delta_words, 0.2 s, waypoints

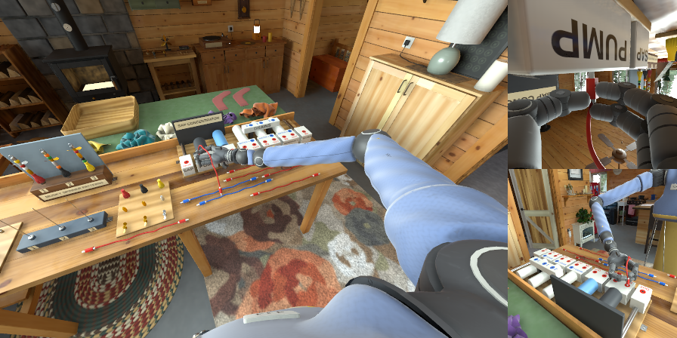R -291 650 752, -93 19 31, -33 -9 -94, 2, tips 0 -14 159, 15 13 161, -15 8 159. Base. Head -16 46. Camera 761, 0 71 70, 100 0 0

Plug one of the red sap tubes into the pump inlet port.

R down 5 tipaway 0 close 2t500521484i500478487m500485490 B500500500
